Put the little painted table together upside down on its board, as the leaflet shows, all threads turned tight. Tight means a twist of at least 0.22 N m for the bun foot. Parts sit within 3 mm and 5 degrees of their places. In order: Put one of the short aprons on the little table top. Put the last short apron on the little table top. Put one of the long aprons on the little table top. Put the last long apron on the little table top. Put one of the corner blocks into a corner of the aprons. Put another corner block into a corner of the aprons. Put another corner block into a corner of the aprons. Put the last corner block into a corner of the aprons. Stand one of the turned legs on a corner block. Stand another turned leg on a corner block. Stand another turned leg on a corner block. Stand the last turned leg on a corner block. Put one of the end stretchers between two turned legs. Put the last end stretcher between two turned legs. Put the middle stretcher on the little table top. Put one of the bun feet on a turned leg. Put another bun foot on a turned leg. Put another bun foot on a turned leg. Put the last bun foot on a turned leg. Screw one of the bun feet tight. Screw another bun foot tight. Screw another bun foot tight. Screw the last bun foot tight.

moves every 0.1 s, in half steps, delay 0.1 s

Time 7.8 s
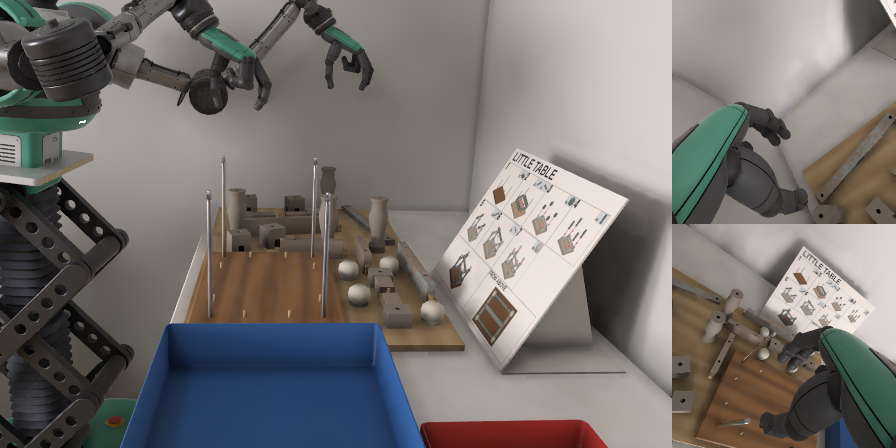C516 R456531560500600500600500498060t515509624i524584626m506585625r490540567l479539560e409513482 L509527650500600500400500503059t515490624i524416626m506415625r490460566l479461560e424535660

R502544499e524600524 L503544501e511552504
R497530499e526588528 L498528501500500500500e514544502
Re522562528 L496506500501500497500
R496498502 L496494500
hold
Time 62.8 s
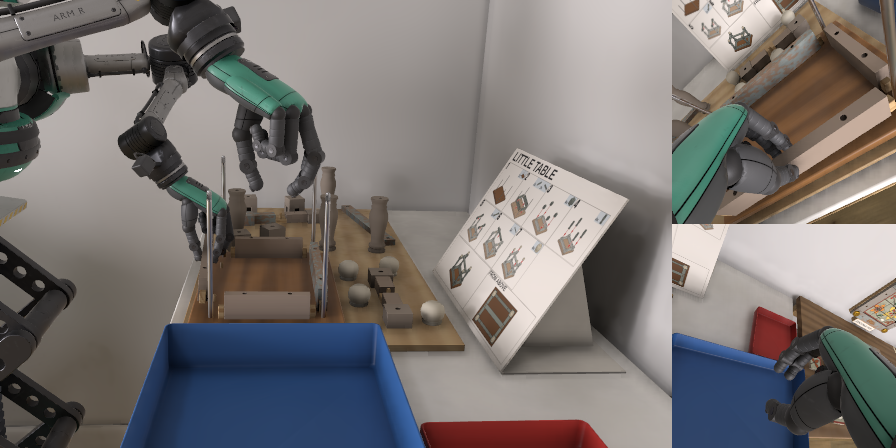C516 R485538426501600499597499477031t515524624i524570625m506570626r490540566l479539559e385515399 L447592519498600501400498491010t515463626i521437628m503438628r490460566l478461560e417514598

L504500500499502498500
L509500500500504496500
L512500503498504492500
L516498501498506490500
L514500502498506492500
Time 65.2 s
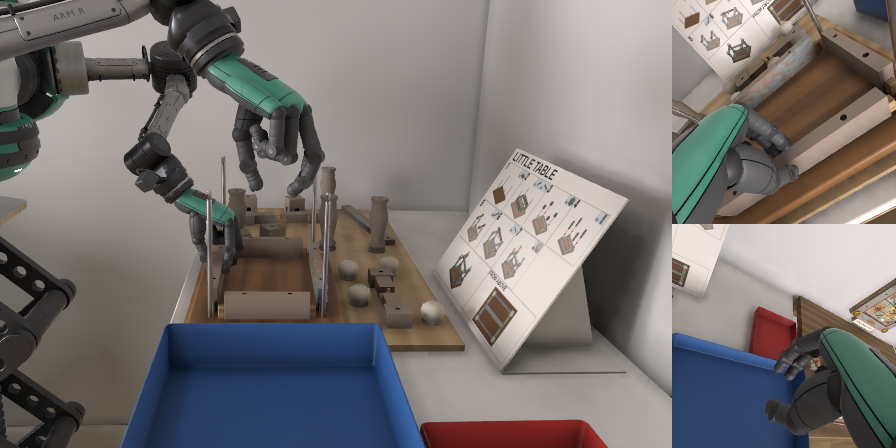C516 R485538426501600499597499477031t515524624i524570625m506570626r490540566l479539559e385515399 L452598519506600499400506496010t515463625i521437628m503438628r490460566l478461560e417518598

Lt497498499i500507498m501509497
L498502501503500501500t499499500i500502500m500503499
L498500501t500499500i500499500m500499500
L498498501498500501500t501499499i499497500m500497500
L498486501t501500500i499498500m500498500
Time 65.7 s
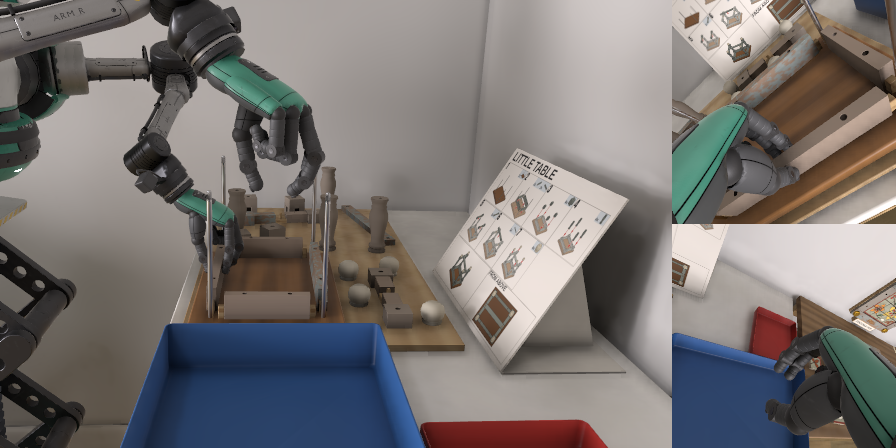C516 R485538426501600499597499477031t515524624i524570625m506570626r490540566l479539559e385515399 L452598519506600500400506497013t515465626i521436628m503437628r490460566l478461560e417518598

L498472501t500502500i499498500m499498500e497480503
L498446501t500506499i500496499m500496499e494464507
L498424501t500509499i501494498m501492498e491458513
L499404503500502500500t500513499i502491498m503488498e485450520
L501396511498504501500t500515500i502489499m503486499e478450530
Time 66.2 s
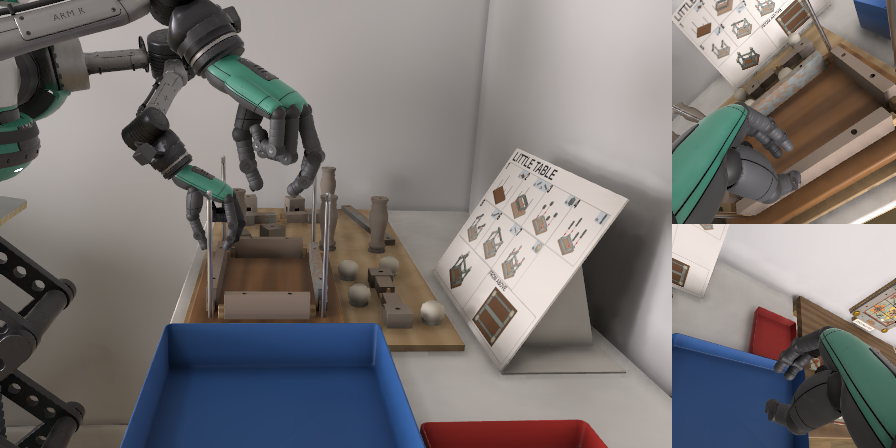C516 R485538426501600499597499477031t515524624i524570625m506570626r490540566l479539559e385515399 L451585520506600499400506497027t515472625i521430626m503430626r490460566l478461560e416511600

L507396530496512502500t500514499i502489499m502487499e465456558
L513404551493520503500m501494500e451468584
L517414569488526503500m501500500e432486602
L517420580486530504500i501499500e422498602
L519428584487532506500e421508591
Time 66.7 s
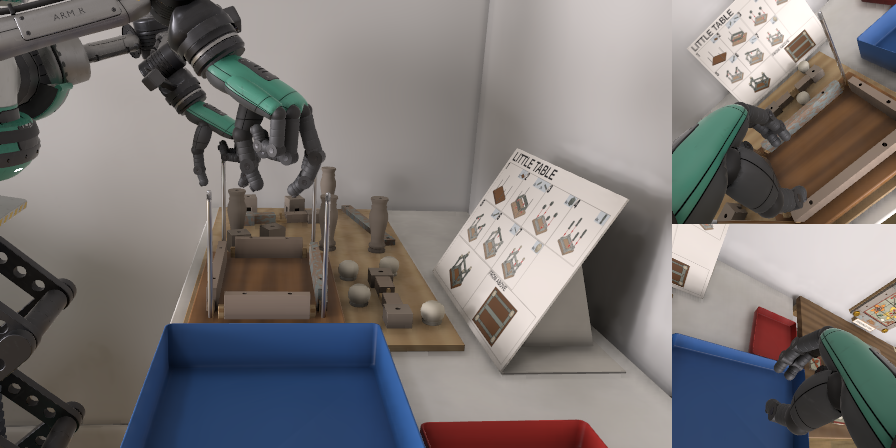C516 R485538426501600500597499477031t515524624i524570625m506570626r490540566l479539559e385515399 L454559531503600492401504512055t515488624i523418625m506417626r490460566l478461560e405502618

L520434586485534507500e423518577
L525446592485536507500e430526563
L526464600485538507500e439536554
L525498601484540509500e454542539
L524532599484540509500e470540525
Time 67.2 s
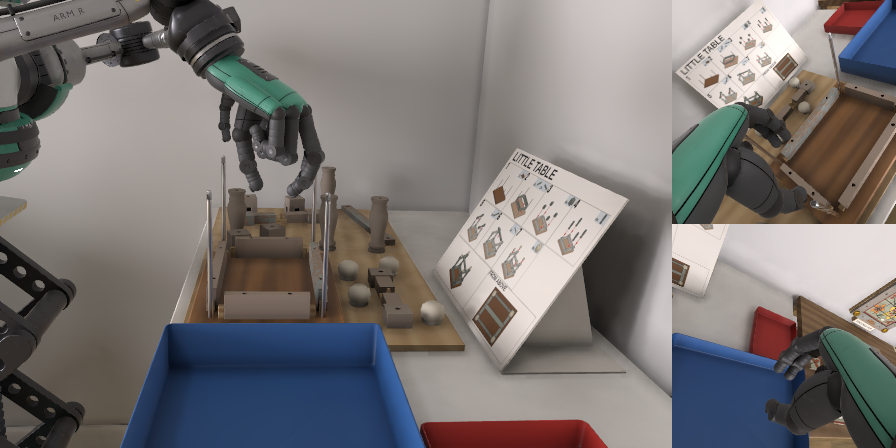C516 R485538426501600500597499477031t515524624i524570625m506570626r490540566l479539559e385515399 L460546555492597479409502542055t515488624i524418625m507418626r490460566l478461560e386507638

L522560587489536509500e488540512
L521576574491530509500
L517588565491528509500
L516592563493526508500
L516592563494526507500
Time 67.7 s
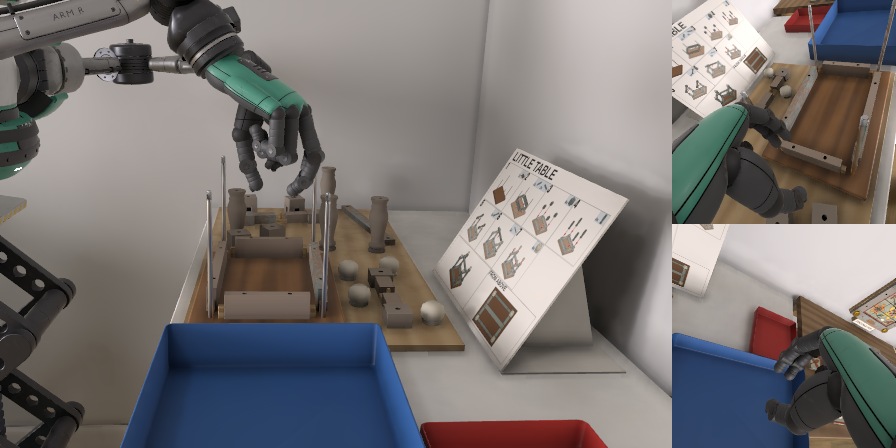C516 R485538426501600499597499477031t515524624i524570625m506570626r490540566l479539559e385515399 L465564576476593473425500567055t515488624i524418625m507418626r490460566l478461560e383518641

L518590562494526507500
L517590560493526508500
L516588559493522508500e545536464
L510574541495516504500
L506554522
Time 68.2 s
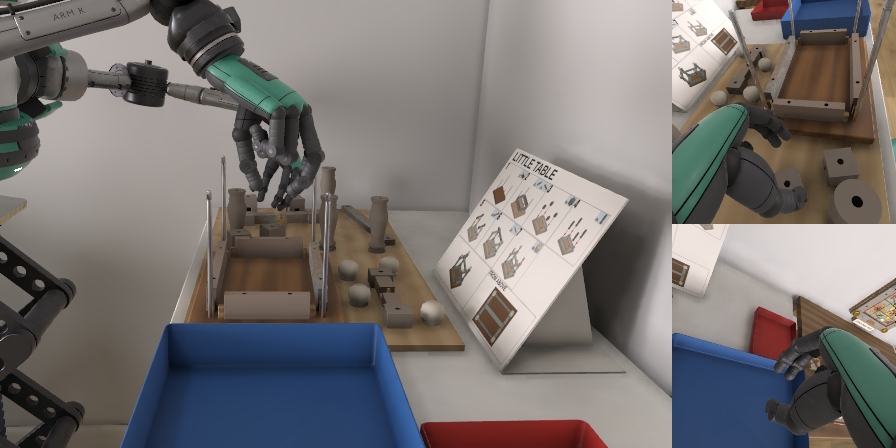C516 R485538426501600499597499477031t515524624i524570625m506570626r490540566l479539559e385515399 L469588592463589474442500581055t515488624i524418625m507418626r490460566l478461560e392529634

L502528508
hold
hold
hold
hold
hold
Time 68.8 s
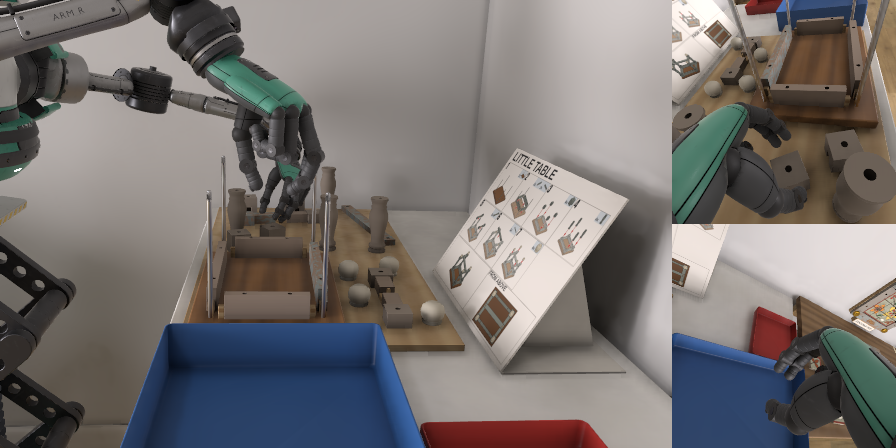C516 R485538426501600499597499477031t515524624i524570625m506570626r490540566l479539559e385515399 L469593593463589475443500582055t515488624i524418625m507418626r490460566l478461560e395533632

L505514497501502502500
L510530498502502504500
L507540497
L504536498
L500522500
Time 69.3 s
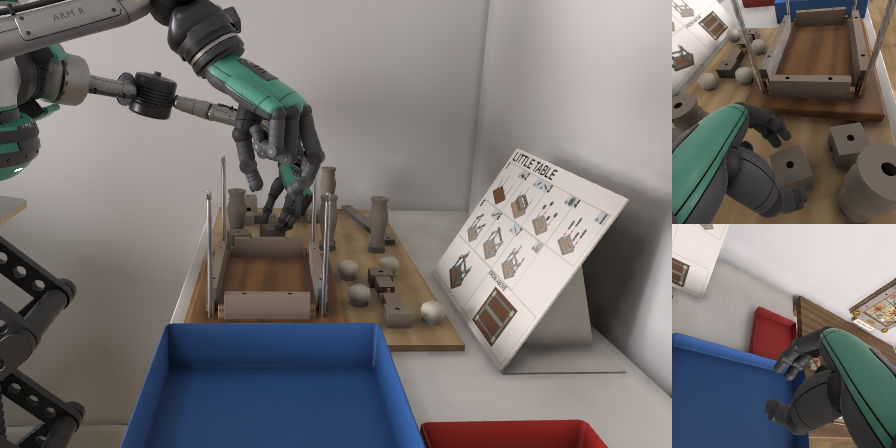C516 R485538426501600499597499477031t515524624i524570625m506570626r490540566l479539559e385515399 L471599593461589476444498583055t515488624i524418625m507418626r490460566l478461560e398535628

hold
hold
hold
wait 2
Lt502487501i497508501m497509500
hold
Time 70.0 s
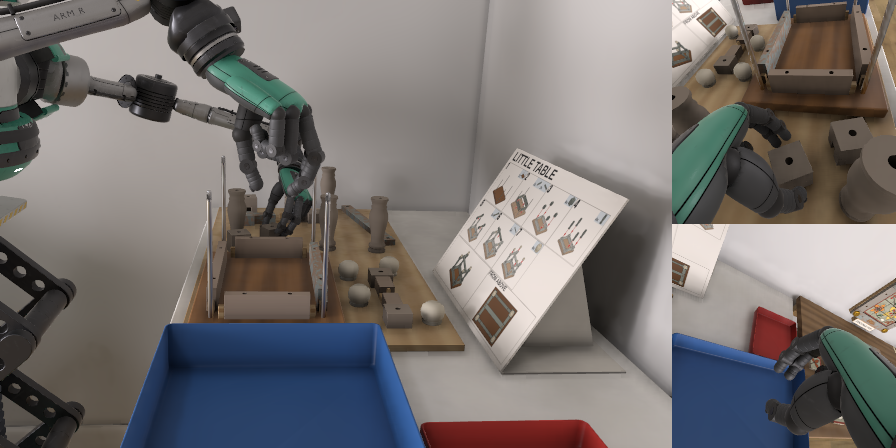C516 R485538426501600499597499477031t515524624i524570625m506570626r490540566l479539559e385515399 L471601593461589476444498583055t515488624i524418625m507418626r490460566l478461560e398537628

Li498509500m498509500
Lt500493499i499509499m500507499
Lt501490498i500511498m500510498
Lt501487497i500511498m500511497
Lt501484497i500511498m500511497
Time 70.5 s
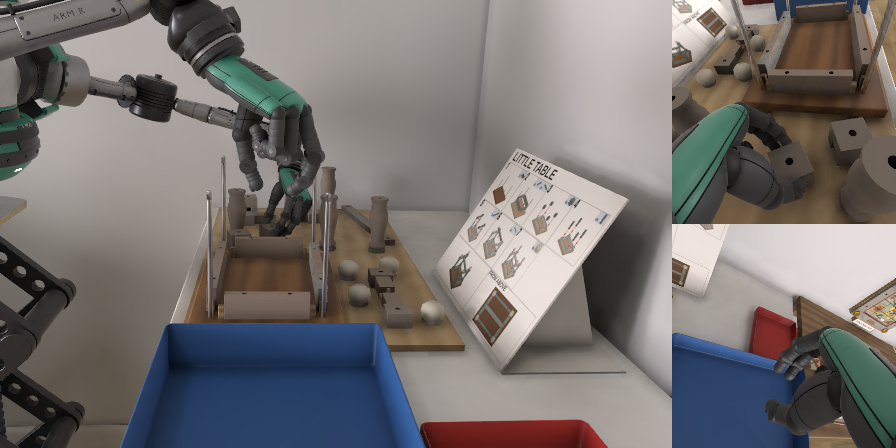C516 R485538426501600499597499477031t515524624i524570625m506570626r490540566l479539559e385515399 L471601593461589476444498583037t517480625i521428626m504428626r490460566l478461560e398537628

Lt500481497i500511498m501511497
Lt500477496
Lt500474495m501510496
hold
hold
L500472500
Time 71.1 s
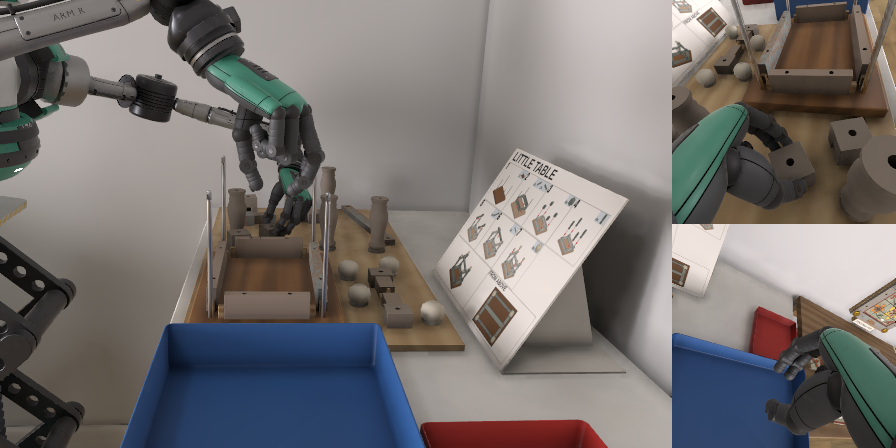C516 R485538426501600499597499477031t515524624i524570625m506570626r490540566l479539559e385515399 L471601593461589476444498583036t517480626i522429626m504429626r490460566l478461560e398537628

L500444500
L500414500e487458519
L497396499e490452520
L496384495500502500500e490452516
L493386490500504500500e493458510
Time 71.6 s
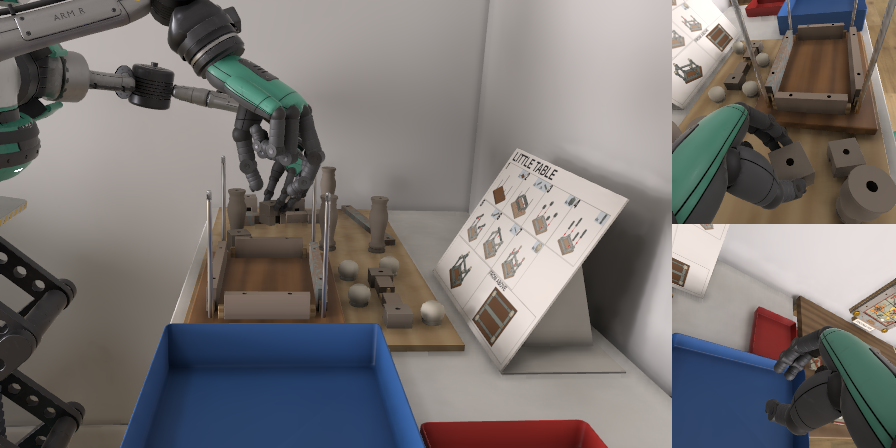C516 R485538426501600499597499477031t515524624i524570625m506570626r490540566l479539559e385515399 L471585593462589476444498583036t517480626i522429626m504429626r490460566l478461560e396529631

L486390475498510501500e497460503
L477398460499516503500e504464498
L471408441501522502500e504468494
L465418428500528500500e510470489
L460424422500530500500
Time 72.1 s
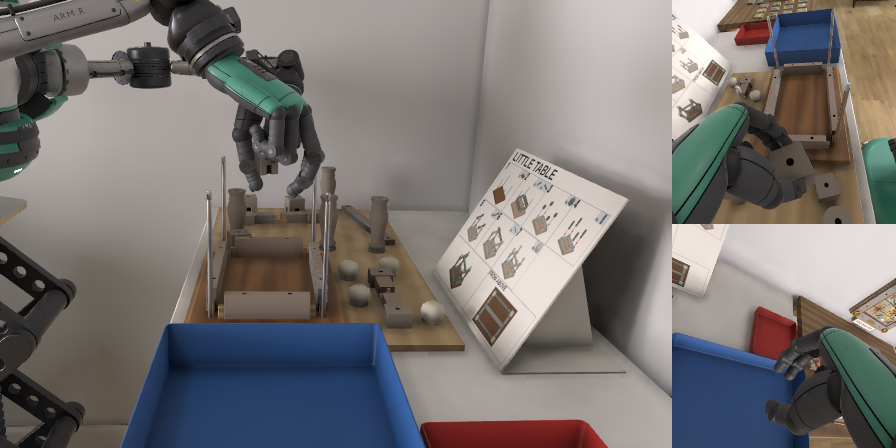C516 R485538426501600499597499477031t515524624i524570625m506570626r490540566l479539559e385515399 L466557585459589480453498588036t517480626i522429626m504429625r490460566l478461560e395519632

L458430418500532500500
L458432418498532501500
L458438418498532501500
L461460425501528502500e522482472
L466488436501524502500e520488476
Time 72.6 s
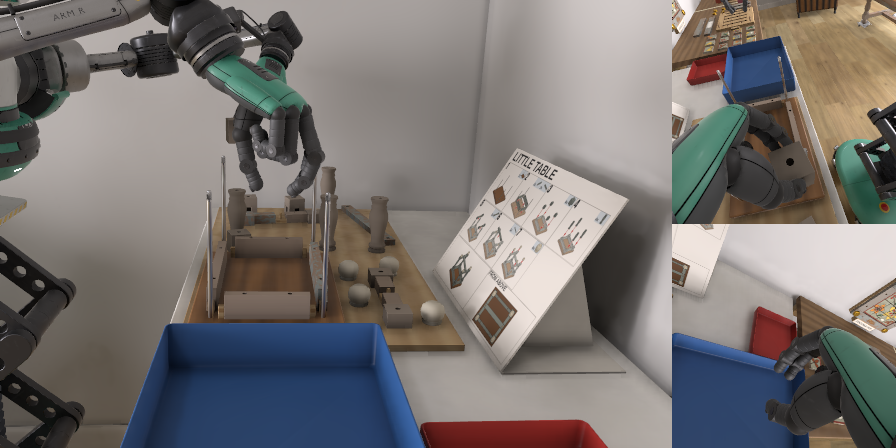C516 R485538426501600499597499477031t515524624i524570625m506570626r490540566l479539559e385515399 L455538564455589492480499598036t517480626i522429626m504429625r490460566l478461560e400513627

L481520463498514501500
L494538487
L500530500
L501510502500500500500
hold
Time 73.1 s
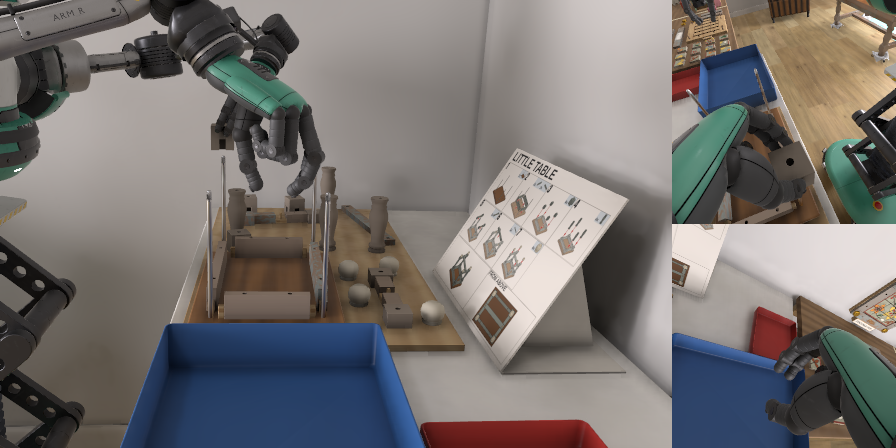C516 R485538426501600499597499477031t515524624i524570625m506570626r490540566l479539559e385515399 L450542555454589497492499600036t517480626i522429626m504429625r490460566l478461560e403513624

hold
hold
hold
L502504499501504502500
L501510497500508504500
